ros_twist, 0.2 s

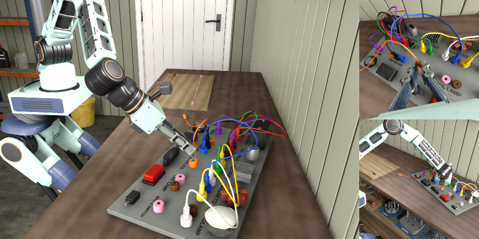R 561 -359 79, 65 24 -72, 33 -94 -1, 10. Base. Camera 600 -1015 446, -8 91 -40, 100 9 0

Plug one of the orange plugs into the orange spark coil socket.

twist: {linear: {x: 0.000, y: -0.001, z: -0.036}, angular: {x: 0.00, y: 0.00, z: 0.00}}
gripper: {position: 0.000}
cmd_vel: {linear: {x: 0.000, y: 0.000}, angular: {z: 0.00}}
